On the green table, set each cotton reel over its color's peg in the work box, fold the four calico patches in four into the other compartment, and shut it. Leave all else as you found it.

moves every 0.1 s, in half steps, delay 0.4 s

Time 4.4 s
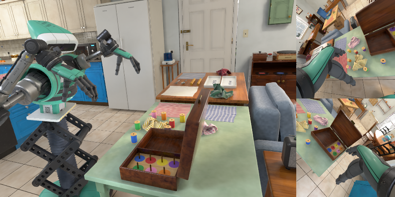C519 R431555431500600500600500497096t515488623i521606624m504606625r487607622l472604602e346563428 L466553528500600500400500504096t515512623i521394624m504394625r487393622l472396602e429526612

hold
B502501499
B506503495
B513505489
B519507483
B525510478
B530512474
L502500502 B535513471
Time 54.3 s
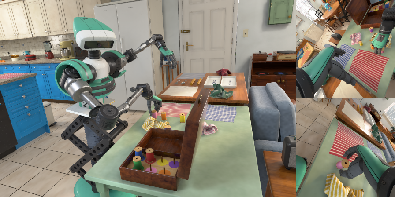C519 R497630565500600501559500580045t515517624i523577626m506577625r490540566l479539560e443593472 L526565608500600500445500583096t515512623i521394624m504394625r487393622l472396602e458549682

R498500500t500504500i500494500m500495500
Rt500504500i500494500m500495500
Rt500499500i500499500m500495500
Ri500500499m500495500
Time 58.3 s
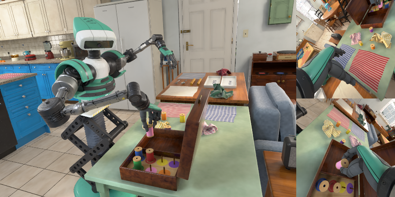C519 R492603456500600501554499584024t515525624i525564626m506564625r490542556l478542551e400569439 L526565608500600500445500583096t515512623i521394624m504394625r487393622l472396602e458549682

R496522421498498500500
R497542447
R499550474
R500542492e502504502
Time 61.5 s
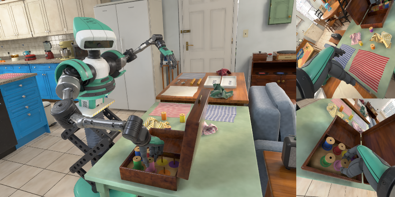C519 R491622421500600500553500585024t515525625i523564626m506564625r490543556l478542551e411573441 L526565608500600500445500583096t515512623i521394624m504394625r487393622l472396602e458549683

R500500500
hold
hold
hold
Rt502515496
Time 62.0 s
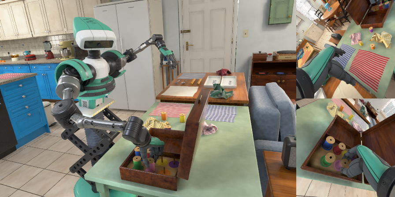C519 R491622421500600500553500585024t515525625i523564626m506564625r490543556l478542551e411573441 L526565608500600500445500583096t515512623i521394624m504394625r487393622l472396602e458549683

Rt501507499i499494499m500499500
Rt501500500i500501500m500501500
Rt500499500
Rt500499500i500502500m500502500
Rt500498500i500502500m500502500
Rt500497500i500503500m500503500
Rt500492500i500510500m500510500r500500503l500499501
Rt500495500i500509499r500499504l500498505
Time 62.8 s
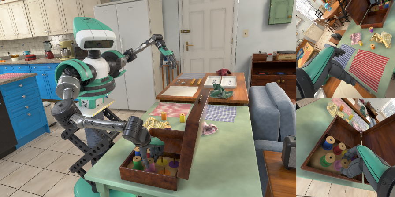C519 R491622421500600500553500585027t515523625i524566626m506565625r490543556l478542551e411573441 L526565608500600500445500583096t515512623i521394624m504394625r487393622l472396602e458549683

Rr500496505l500499504
Rr500498505l501499506
Rm500501500r500500504
Rr500501503l501499504
Rt500501500i500499500r500500502l500500502
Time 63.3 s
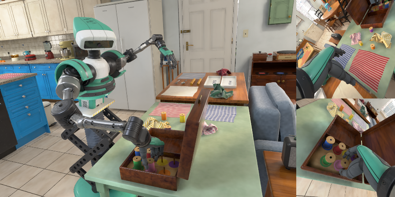C519 R491622421500600500553500585042t515517625i524575626m506574625r490543559l478540552e411573441 L526565608500600500445500583096t515512623i521394624m504394625r487393622l472396602e458549682

hold
Rr500500501
Rr500500501
hold
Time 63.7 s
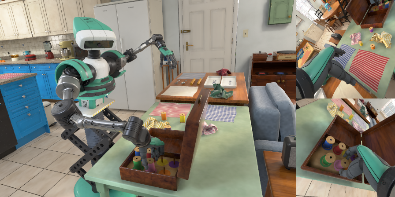C519 R491622421500600500553500585045t515517625i524577625m506576625r490541565l479539559e411573441 L526565608500600500445500583096t515512623i521394624m504394625r487393622l472396602e458549682

hold
R498476500t500497500i500503500m500503500
R498450502t500496500i500504500m500504500
R505426513
R512422530500502500500
R525446558500504500500
R534478583500506502500
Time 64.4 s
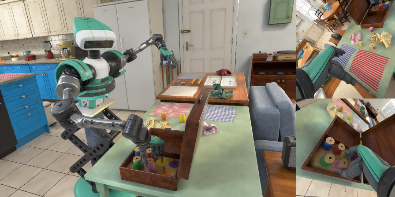C519 R491619421500600500553500585047t515516625i524578625m506578625r490540566l479539560e411573441 L526565608500600500445500583096t515512623i521394624m504394625r487393622l472396602e458549683

R538498594500508500500
R541502596500508500500e500508502
R541502596502508500500
R541500598502508500500
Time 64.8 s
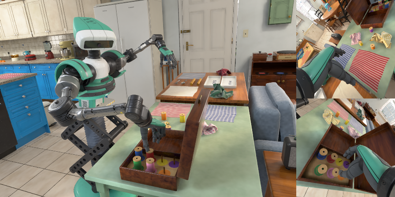C519 R494607430500600500554500584051t515514625i524580625m506580625r490540566l479539560e410570440 L526565608500600500445500583096t515512623i521394624m504394625r487393622l472396602e458549682

R539502598500508500500
R539502596500508500500
R539502596500508498500
R541500596502508498500
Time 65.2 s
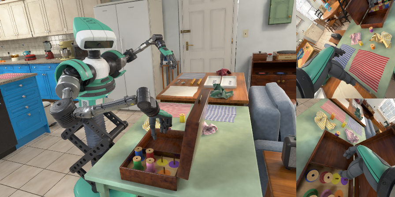C519 R503607450499600500559500581051t515514625i524580625m506580625r490540566l479539560e411572441 L526565608500600500445500583096t515512623i521394624m504394625r487393622l472396602e458549682

R541500596502508498500e541508518
R541500596500508500500e545506521
R539500596500508500500e548508525
R539502596500508498500e551510528
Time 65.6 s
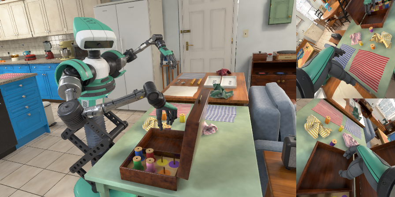C519 R511607470500600500564501577051t515514625i524580625m506580625r490540566l479539560e416575443 L526565608500600500445500583096t515512623i521394624m504394625r487393622l472396602e458549682

R539502596500508498500e552508532
R539502598500508498500
R541500596500508500500
R539502596500508500500
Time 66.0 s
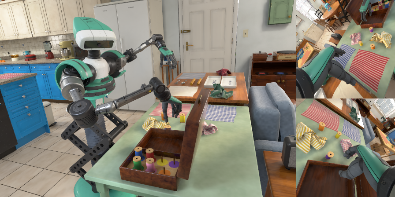C519 R519608491499600500568500573051t515514625i524580625m506580625r490540566l479539560e426577448 L526565608500600500445500583096t515512623i521394624m504394625r487393622l472396602e458549682

R539500596500508498500
R539502596500508498500
R541502596500508498500
R538506594502508498500
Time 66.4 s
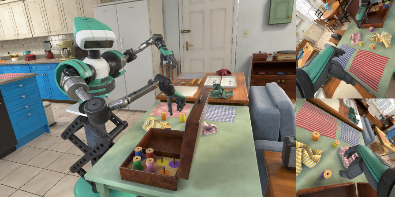C519 R527608511499600500572501569051t515514625i524580625m506580625r490540566l479539560e438579456 L526565608500600500445500583096t515512623i521394624m504394625r487393622l472396602e458549682

R532532581500506500500e536502556
R525558562500506500500e522512546
R515576534
R504580511
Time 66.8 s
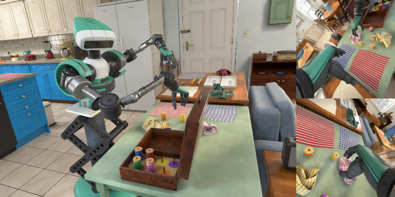C519 R536609532500600500576500565051t515514625i524580625m506580625r490540566l479539560e450579468 L526565608500600500445500583096t515512623i521394624m504394625r487393622l472396602e458549682

R500568498
R500548498
R500524498
hold
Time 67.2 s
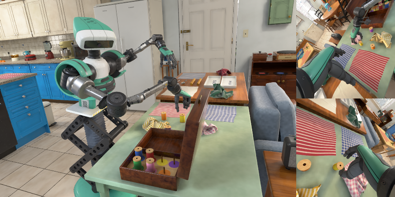C519 R540621543499600500578501562051t515514625i524580625m506580625r490540566l479539560e455581478 L526565608500600500445500583096t515512623i521394624m504394625r487393622l472396602e458548682

hold
hold
R499506496t500506500i500495500m500495500
R499510496
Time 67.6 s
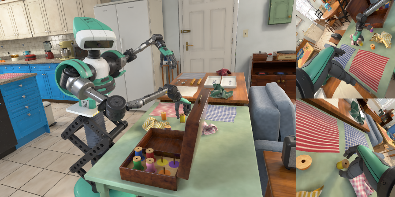C519 R540630543499600500578500563051t515514625i524580625m506580625r490540566l479539560e453585480 L526565608500600500445500583096t515512623i521394624m504394625r487393622l472396602e458548683

R499508496t500506500i500495500m500495500
Rt500505500i500495500m500495500
Rt500504500i500496500m500495500
R500500500t500505500i500496500m500495500
Rt500505500i500496500m500495500
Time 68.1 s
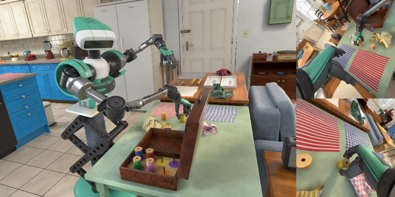C519 R540631542500600500578500562042t515519625i524575625m506576625r490540566l479539560e453586479 L526565608500600500445500583096t515512623i521394624m504394625r487393622l472396602e458548683

Rt500505500i500496500m500495500
Rt500506500i500496500m500495500
Rt500501499i500498500m500500499
Rt500507498m500497499r500500499
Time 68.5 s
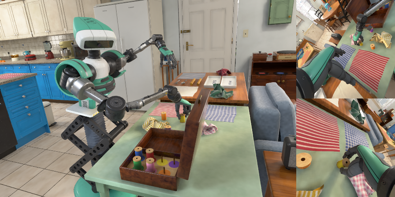C519 R540631542500600500578500562031t515524625i524570625m506570625r490540566l479539560e453586479 L526565608500600500445500583096t515512623i521394624m504394625r487393622l472396602e458548683

Rt501512497i499496499m500495498r500500497l500500497
Rt501516496i499494498m500492498l501500497
Ri499493498r500500497
Rm500492497r500500497l501501498
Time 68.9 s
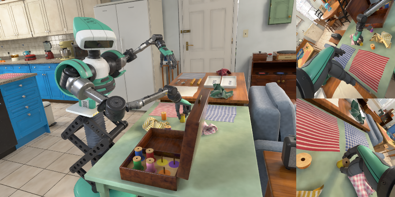C519 R540631542500600500578500562027t515525625i524568626m506568625r490540566l479539560e453586479 L526565608500600500445500583096t515512623i521394624m504394625r487393622l472396602e458548683

Rl501500498
R500496500r500500497l500500498
R500476500l500500498
R500452500r500500497l500500498
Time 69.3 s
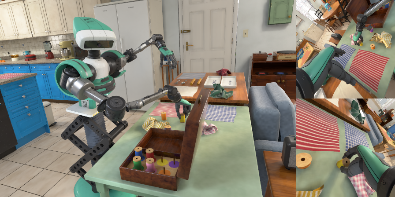C519 R540631542500600500578500562025t515528624i524568625m506567626r490540562l479539557e453586479 L526565608500600500445500583096t515512623i521394624m504394625r487393622l472396602e458548683

R500424500
R497408497r499501498l500501498
R492406481500498500500e507458476
R486416462
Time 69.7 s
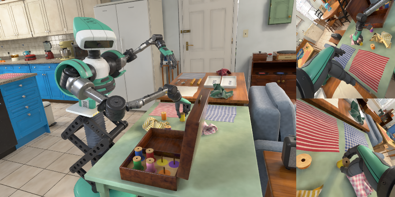C519 R540628542500600500578500563024t515527624i524567625m506566625r491540559l479540554e453586479 L526565608500600500445500583096t515512623i521394624m504394625r487393622l472396602e458549683

R479444437500496500500r500501499l500501499
R470470416500494500500
R466490405
R466496405500496502500r500502499
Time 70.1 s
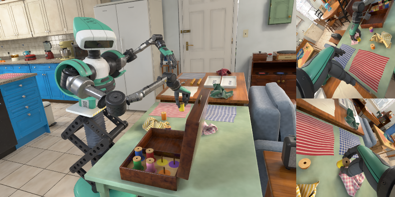C519 R539610539500600500578500563024t515527624i524567625m506566625r490541557l479541552e455579476 L526565608500600500445500583096t515512623i521394624m504394625r487393622l472396602e458549683

R466500405500494502500
R466498405500494502500
R466500405500494500500
R468498405500494500500
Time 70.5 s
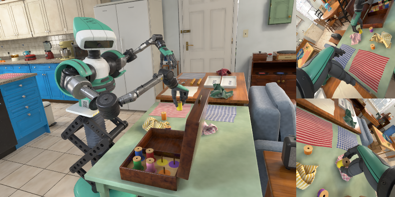C519 R533604522501600500576500565024t515527624i524567625m506566625r490542556l478542551e448577465 L526565608500600500445500583096t515512623i521394624m504394625r487393622l472396602e458549683

R466500405500494502500e451488461
R466498405500494502500
R466498405
R466498405498496500500
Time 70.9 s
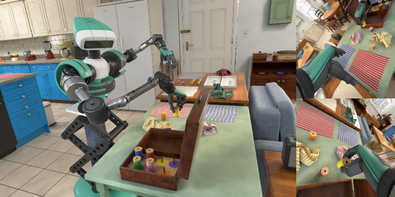C519 R526604502501600500573499568024t515527624i524567625m506566625r490543556l478542551e437578455 L526565608500600500445500583096t515512623i521394624m504394625r487393622l472396602e458549683

R466498405498494500500
R466498405500494502500
R466500405500494502500
R466500405500494502500
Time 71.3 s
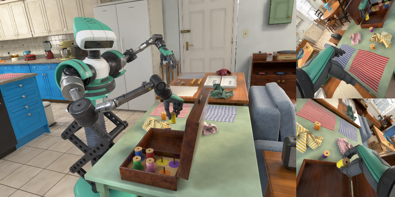C519 R519604482500600501571499571024t515527624i524567625m506566625r490543556l478542551e426576447 L526565608500600500445500583096t515512623i521394624m504394625r487393622l472396602e458549682

R466498407500494500500
R466498407500496500500
R466498405500496500500e486482491
R467502411500494502500
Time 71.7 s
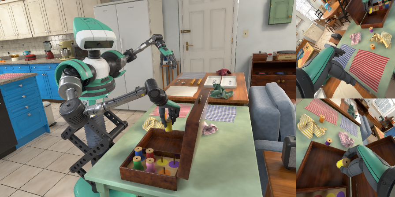C519 R512604462500600500567500574024t515527624i524567625m506566625r490543556l478542551e418574444 L526565608500600500445500583096t515512623i521394624m504394625r487393622l472396602e458549682

R475520430
R484542454
R491550477498498500500
R498542492
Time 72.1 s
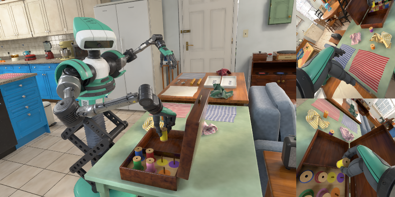C519 R505603442500600501565499576024t515527624i524567625m506566625r490543556l478542551e414572441 L526565608500600500445500583096t515512623i521394624m504394625r487393622l472396602e458549682

R500524500
hold
hold
hold
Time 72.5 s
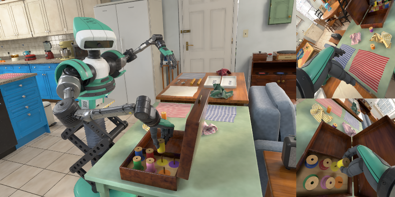C519 R502612433500600500563500578024t515527624i524567625m506566625r490543556l478542551e413572442 L526565608500600500445500583096t515512623i521394624m504394625r487393622l472396602e458549683

R500504498
R499508496
R497510497
R498510498
R500510500
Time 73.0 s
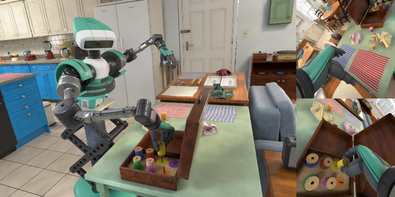C519 R502614433500600500563500578024t515527624i524567625m506566625r490543556l478542551e413573442 L526565608500600500445500583096t515512623i521394624m504394625r487393622l472396602e458549683

R500510500
R500510500
R500498500
hold
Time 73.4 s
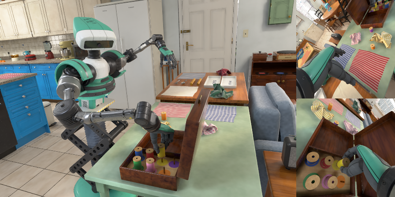C519 R502616432500600500563500578024t515527624i524567625m506566625r490543556l478542551e413574442 L526565608500600500445500583096t515512623i521394624m504394625r487393622l472396602e458549682

hold
hold
hold
hold
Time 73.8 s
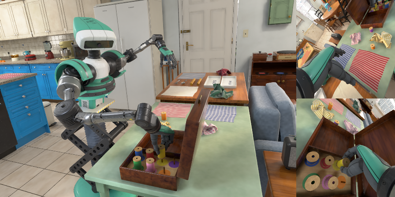C519 R502617433500600500563500578024t515527624i524567625m506566625r490543556l478542551e413574442 L526565608500600500445500583096t515512623i521394624m504394625r487393622l472396602e458549683

hold
R501498504
hold
R501498504
R498500502
R498504500
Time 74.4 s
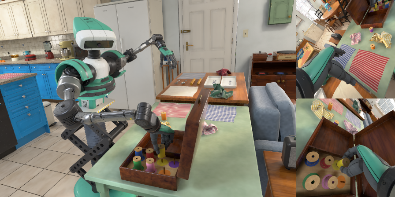C519 R502616433500600500563500578024t515527624i524567625m506566625r490543556l478542551e413574442 L526565608500600500445500583096t515512623i521394624m504394625r487393622l472396602e458549682

R500508500
R500510500
R500510500
R500510500
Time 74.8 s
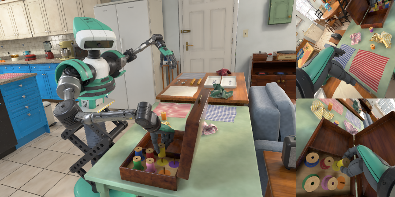C519 R502616433500600500563500578024t515527624i524567625m506566625r490543556l478542551e413574442 L526565608500600500445500583096t515512623i521394624m504394625r487393622l472396602e458549682

R500510500
R500510500
R500510500
R500510500
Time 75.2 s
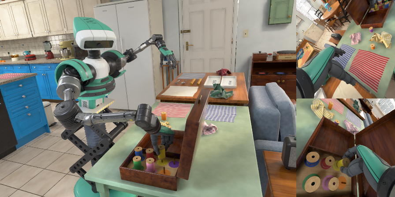C519 R502618433500600500563500578024t515527624i524567625m506566625r490543556l478542551e413575442 L526565608500600500445500583096t515512623i521394624m504394625r487393622l472396602e458549683

R500510500
R500510500
R500510502
R500510500
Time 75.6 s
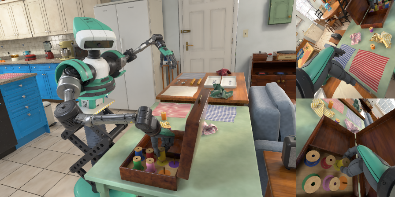C519 R502620433500600500563500578024t515527624i524567625m506566625r490543556l478542551e413576443 L526565608500600500445500583096t515512623i521394624m504394625r487393622l472396602e458549683

R498508500
hold
R500500500
hold
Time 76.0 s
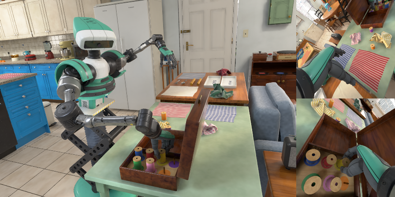C519 R502623433500600500563500578024t515527624i524567625m506566625r490543556l478542551e413576443 L526565608500600500445500583096t515512623i521394624m504394625r487393622l472396602e458549683

hold
Rt501510498i500495499m500495499
Rt500503500i500499500m500499500
Rt500499500i500501500m500501500
